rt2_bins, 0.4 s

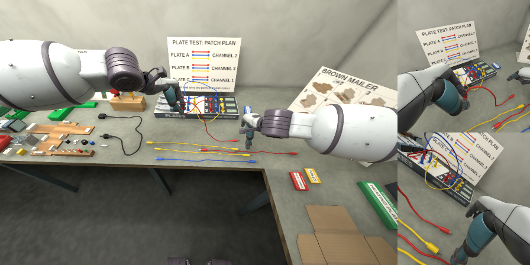R 641 -212 833, 6 -4 -100, 100 2 6, 76, tips 22 -7 153, 21 123 155, 9 54 93. L 651 95 982, -10 -39 -92, -99 12 6, 0, tips 23 -43 153, 26 -69 155, 9 -56 78. Base. Camera 222 4 1352, 63 3 -78, 4 -100 0

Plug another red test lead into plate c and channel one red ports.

0 130 125 130 129 130 135 144 128 139 128 128 117 128 128 128 128 130 111 145 128 128 128 255 128 128 128 128 128 128 128 128 128 128 128 128
